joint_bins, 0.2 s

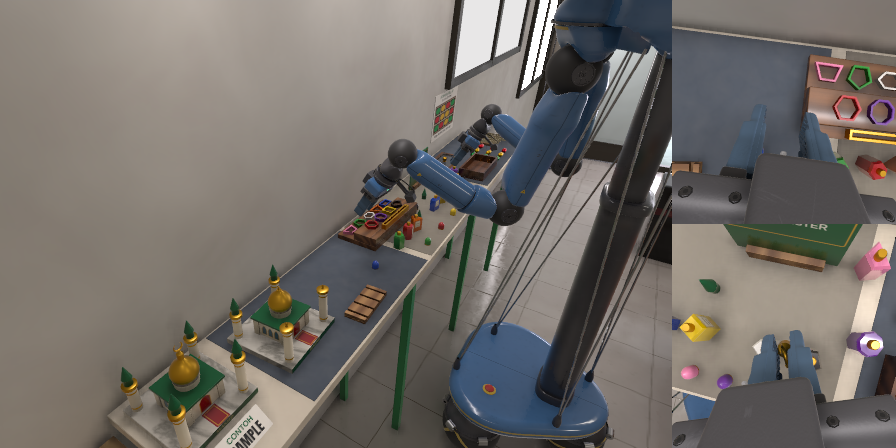R joints 15 -8 124 17 -92 -34, 458 -247 124, 45 19 -87, 39 -92 0, 13. L joints 28 7 117 16 -97 -27, 515 383 176, 51 -3 -86, -7 -100 0, 34. Torso joints 766. Base. Camera -18 1337 754, 48 -72 -50, -84 -55 -1

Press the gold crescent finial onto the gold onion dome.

128 128 128 128 128 128 1 107 120 138 127 126 128 92 128 128 128 128
